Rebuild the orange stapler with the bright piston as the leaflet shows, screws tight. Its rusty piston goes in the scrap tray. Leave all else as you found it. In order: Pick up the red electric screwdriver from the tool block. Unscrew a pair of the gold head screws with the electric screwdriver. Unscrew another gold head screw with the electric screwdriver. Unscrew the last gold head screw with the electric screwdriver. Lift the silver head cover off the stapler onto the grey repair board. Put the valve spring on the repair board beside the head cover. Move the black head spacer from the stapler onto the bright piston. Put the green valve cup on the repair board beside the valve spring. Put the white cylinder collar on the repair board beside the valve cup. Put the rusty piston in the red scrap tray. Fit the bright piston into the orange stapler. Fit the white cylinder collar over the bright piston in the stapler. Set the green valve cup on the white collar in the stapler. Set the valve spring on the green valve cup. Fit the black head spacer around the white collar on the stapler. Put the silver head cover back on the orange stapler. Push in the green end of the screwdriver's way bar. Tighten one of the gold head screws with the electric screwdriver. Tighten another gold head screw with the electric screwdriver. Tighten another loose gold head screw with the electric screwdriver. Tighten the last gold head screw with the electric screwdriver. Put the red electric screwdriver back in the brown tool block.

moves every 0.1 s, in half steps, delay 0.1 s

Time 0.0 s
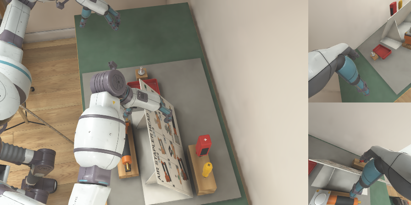C560 R504791404500600501600500496119t521486652i530630654m506630655e456762293 L452798514501600499400501504119t521514652i530370654m506370654e357814570

hold
Li499500500m500502500
Li497500500m500524498
Li494500500m500554482
Li493500499m502566454
Lm503547449
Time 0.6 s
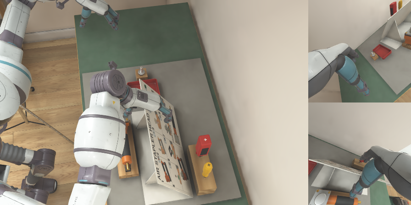C560 R504791404500600501600500496119t521486652i530630654m506630655e456762293 L452798514501600499400501504109t521514652i527370653m506399650e357814570

Lm502520464
hold
Lm500502492
Li499501500m500500494
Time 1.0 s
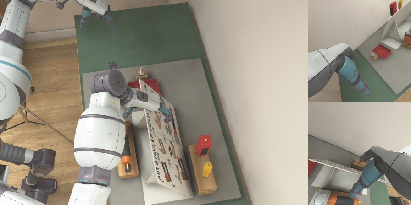C560 R504791404500600501600500496119t521486652i530630654m506630655e456762293 L452798514501600499400501504084t521514652i522374654m508445599e357814570

R510494497500498500500t500503501i500497501m500496500 L503506490497502500500t500497501i499504501
R528486491500496500500t500507501i500493501m500493500 L507514472493506498500t500493501i500507500
R551484484500494500500t500510501i500490501m500490500 L512526453489510496500t500490501i500507499
R570484477500492500500t500511500i500490500m500490500 L516536438486514495500t500489500i500508499
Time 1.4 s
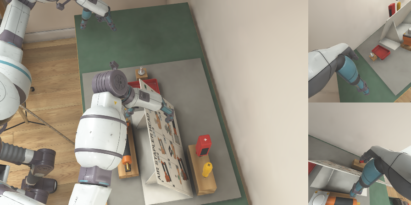C560 R506789403500600500600500497116t521490653i530626655m506626654e456762293 L452799511501600497400501506077t522511653i521381656m508445593e357815570

R581490471500490500500t500510500i500491500m500489500e501510494 L519544425484516495500t500490500i500508499
R581502474500490500500t500510500i500490500m500489500e502516493 L520546420480516493500t500490500i500509500
R566510478502492499500t500510500i500490500m500489500e505518496 L520546420478516494500t500490500i500510500
R548514484t500511500i500490500m500489500 L520546420478518494500t500489500i500506500
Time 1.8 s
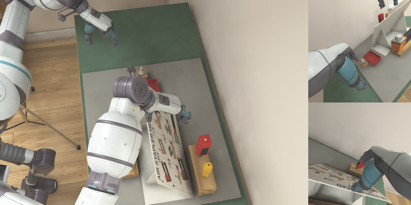C560 R524788398499600500600501505085t521505653i530610655m506611654e457766292 L457808493504599484402507518056t522495653i521393654m508445593e356817570

R528508491500498497500t500505500i500499500m500499500 L519544423480518493500t500489500i500505500
Rt501517499i500491499m500495499 L517542427481516492500t500496500i500505500
R500500500t499500500i500498500m500497500 L512534440482512493500t500496500
Rt500501500i500499500m500498500 L510524457486508495500t500497500i500503500
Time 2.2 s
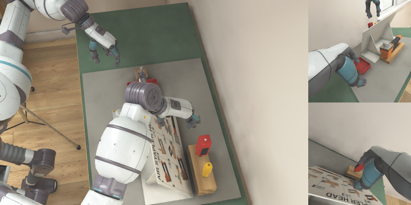C560 R529789396500600500600500506063t522519653i530601655m506603654e457767292 L461817476505596471405514529042t522485653i521401654m508445593e357817570

Rt500495500i500501500m500499500 L506514475i500504500
Rm500499500 L503506490496502498500t500488499i501513499m500500497
Rt500499500 Lt500499500i499500500m501500500
Li500496500m500500501
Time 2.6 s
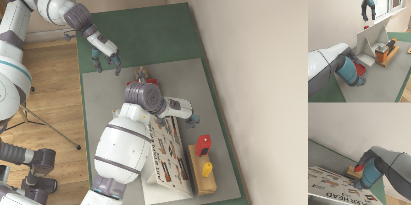C560 R529789396500600500600500506066t522515653i530602655m506602654e457767292 L463820472506594467406517531034t522480653i522407654m508445592e357816570

L500500500
hold
R512504496500498500500
R533508490500496500500
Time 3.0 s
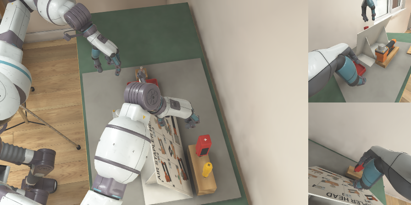C560 R529789396500600500600500506066t521515653i530601655m506601654e457767292 L463820472506594466406517531037t522481653i522403654m508446593e357817570

R557516482500494500500
R577522476500490500500e508518504
R587524472500490500500
R584520472500490500500
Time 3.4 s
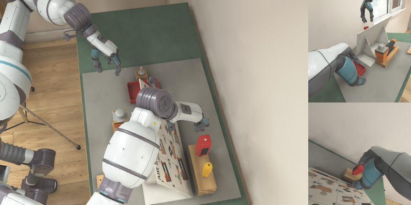C560 R543793392500600500599500512066t521515653i530601655m506601654e459771293 L463820472506594466406517531037t522481653i522403654m508446593e357817570

R569518478502492499500
R552512486500494497500
R530508490
hold
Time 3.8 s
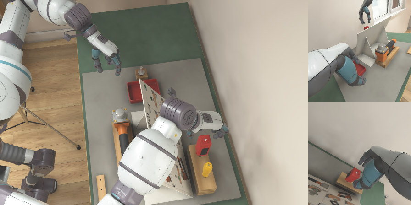C560 R556796388499600500598501517066t521515653i530601655m506601654e461775296 L463820472506594466406517531037t522481653i522403654m508446593e357817570

hold
hold
hold
R504520505e499502498
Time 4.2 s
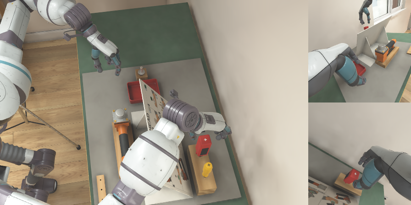C560 R556796387500600500598500517066t521515653i530601655m506601654e461775296 L463820472506594466406517531037t522481653i522403654m508446593e357817570

R505542506 Le502496499
R505566504
R501572502
R499588498
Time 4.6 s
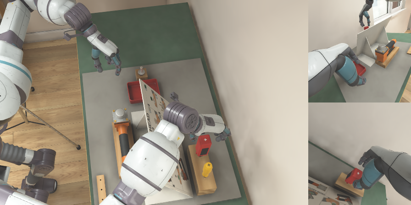C560 R557804388500600500598500517066t521515653i530601655m506601654e461777295 L463819472506594466406517531037t522481653i522403654m508446593e357816570

R501580502
R501564502
R500544500
R499520498
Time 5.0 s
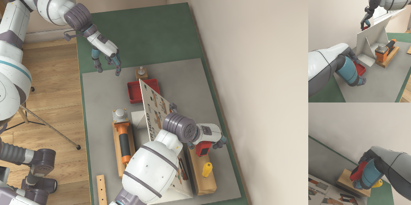C560 R557822388500600500598500517066t521515653i530601655m506601654e462788292 L463820472506594466406517531037t522481653i522403654m508446593e357816570

R499506498
hold
hold
Rt500504500i500496500m500497500
Rt500505500i500495500m500495500
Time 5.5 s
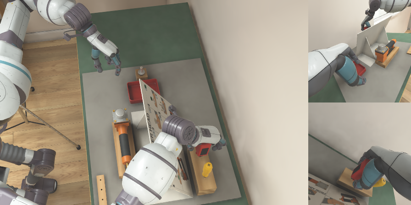C560 R557823388500600500598500517066t521515653i530601655m506601654e462788292 L463820472506594466406517531037t522481653i522403654m508446593e357816570

Rt500505500i500495500
Rt500504500i500495500m500495500
Rt500504500i500495500m500495500
Ri500495500m500495500
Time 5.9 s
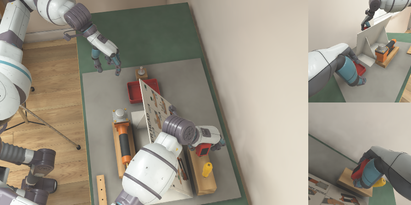C560 R557823388500600500598500517054t522520653i530595655m506595654e462788292 L463820472506594466406517531037t522481653i522403654m508446593e357816570

Rt500504500i500495500m500495500
Rt500504500i500495500m500495500
Rt500504500i500495500m500496500
Rt500504500i500495500m500496500
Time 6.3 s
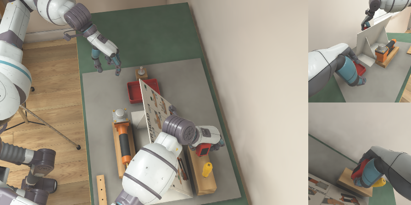C560 R557823388500600500598500517043t522525653i530588655m506588654e462788292 L463820472506594466406517531037t522481653i522403654m508446593e357816570

Rt500504500i500495500m500496500
Rt500499500i500501500m500495500
Rt500507499i500496499m500499500
Rt501522495i500486496m500495498
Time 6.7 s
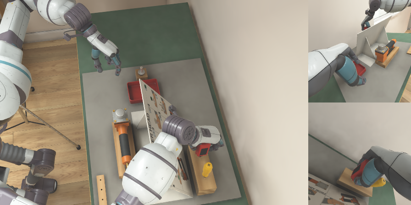C560 R557823388500600500598500517040t522525653i530586655m506585655e462788292 L463820472506594466406517531037t522481653i522403654m508446593e357816570

Rt503536489i500478493m500491496
Rt503538487i500476492m500488495
R500486500i499475492m500487495
R500464500e498476504
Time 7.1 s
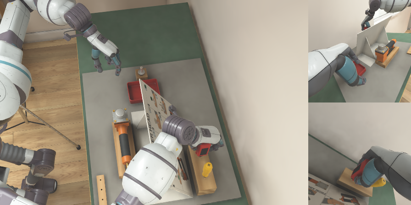C560 R557823388500600500598500517036t522529653i530585654m506585654e462788292 L463820472506594466406517531037t522481653i522403654m508446593e357816570

R500434500t504537488
R498406501i500474492
R492394503
R484392505e494442515
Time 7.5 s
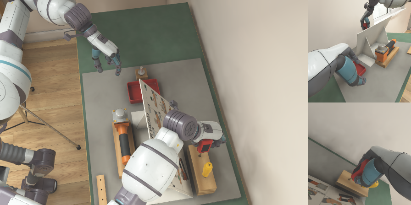C560 R557808388500600500599500517035t522529653i529585654m505585654e462780294 L463820472506594466406517531037t522481653i522403654m508446593e357816570

R464402509500498500500e489442506 Le504502499
R441410515500496500500
R426416518500494500500
R420426518498494501500
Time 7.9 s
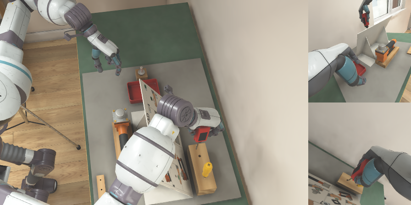C560 R548788391500600500598500519035t522529653i529585655m505585654e459769294 L463820472506594466406517531037t522481653i522403654m508446593e357816570

R423428521498494501500e482460493
R424426522500494500500e482456496
R421426522500494503500e482456499
R420426520500494503500e482456503
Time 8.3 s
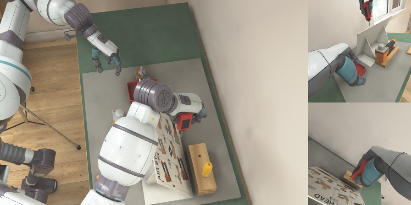C560 R531773395501600500597499524035t522529653i529585655m505585654e455761293 L463820472506594466406517531037t522481653i522403654m508446593e357816570

R420424520498494501500
R422426519498494501500
R418432524501494502500
R415446530501494502500e484462509
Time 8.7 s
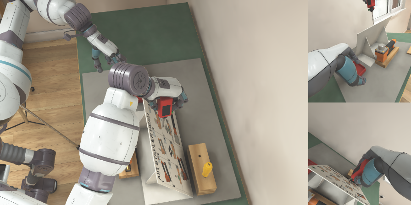C560 R514757399501600500596500528035t522529653i529585655m505585654e452752294 L463820472506594466406517531037t522481653i522403654m508446593e357816570

R413476538498492501500e490472510
R417514546498492501500e499490508
R427548550500492503500e508506507
R443572548500494503500e512516506
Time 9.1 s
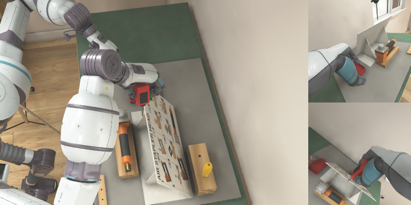C560 R496755407501600500594499533035t522529653i529585655m505585654e451749295 L462820472506594466406517531037t522481653i522403654m508446593e357816570

R452582546500494503500e516522508
R455586544501494502500
R464580535
R477574520500498500500
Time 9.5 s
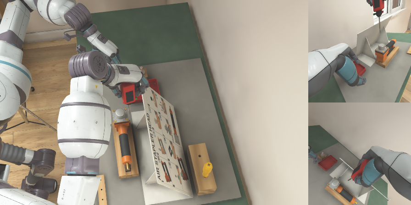C560 R485773417500600500593500537035t522529653i529585655m505585654e454755297 L463820472506594466406517531037t522481653i522403654m508446593e357816570

R490562507t503537488
R497550502e507522492
R500532500e502512493
Re500504497
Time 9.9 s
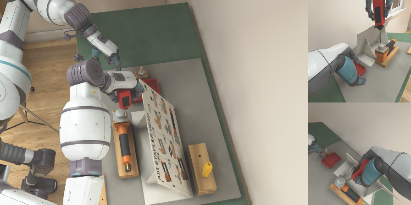C560 R483786419500600500593500537035t522529653i529585655m505585654e456760296 L463820472506594466406517531037t522481653i522403654m508446593e357816570

hold
hold
R500498500
R500500500
R501502502503500500500
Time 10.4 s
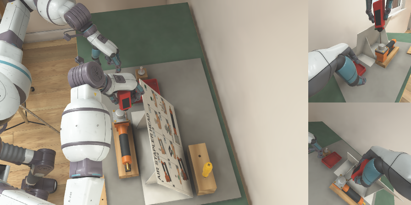C560 R483787419500600500593500538035t522529653i529585655m505585654e456760296 L463820472506594466406517531037t522481653i522403654m508446593e357816570

R502504503506498501500
R501504502
R500504500
R500504500
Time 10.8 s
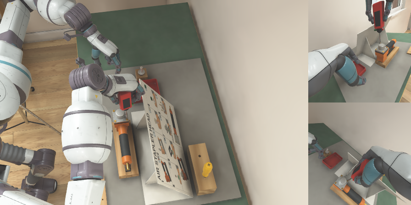C560 R483788419500600502592500538035t522529653i529585655m505585654e457762295 L463820472506594466406517531037t522481653i522403654m508446593e357816570

R500506500
R500508500
R500508500
R500512500
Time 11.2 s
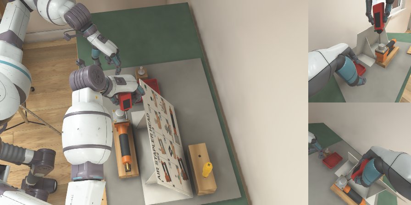C560 R483789419500600502592499538035t522529653i529585655m505585654e457763295 L463820472506594466406517531037t522481653i522403654m508446593e357816570

R500516500
R500518500
hold
R500516500500500503500
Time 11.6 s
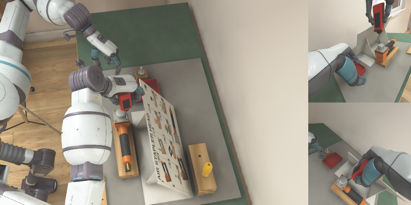C560 R483789419501600503592499538035t522529653i529585654m505585654e457763295 L462819472506594466406517531037t522481653i522403654m508446593e357816570

hold
hold
hold
hold
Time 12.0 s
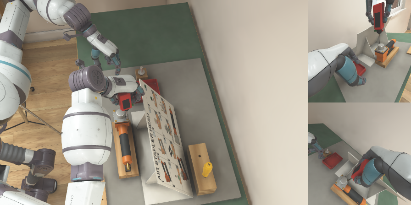C560 R483789419500600503593499538035t522529653i529585654m505585654e457763294 L462820472506594466406517531037t522481653i522403654m508446593e357816570

hold
hold
hold
R501516502
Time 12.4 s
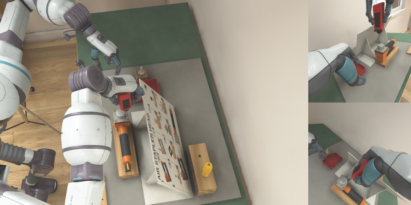C560 R483789419500600503593498538035t522529653i529585654m505585654e457763294 L462819472506594466406517531037t522481653i522403654m508446593e357816570

hold
hold
hold
hold
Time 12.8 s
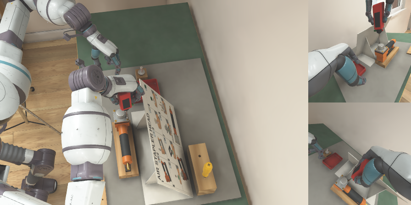C560 R483789420500600503592499538035t522529653i529585654m505585654e457763295 L462819472506594466406517531037t522481653i522403654m508446593e357816570

hold
R502516499
hold
hold
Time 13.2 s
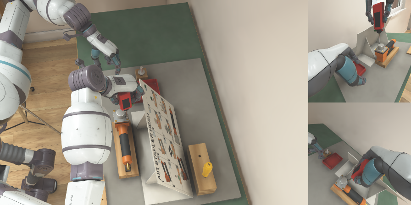C560 R483788420500600503592499538035t522529653i529585654m505585654e457763295 L462819472506594466406517531037t522481653i522403654m508446593e357816570

hold
hold
hold
hold
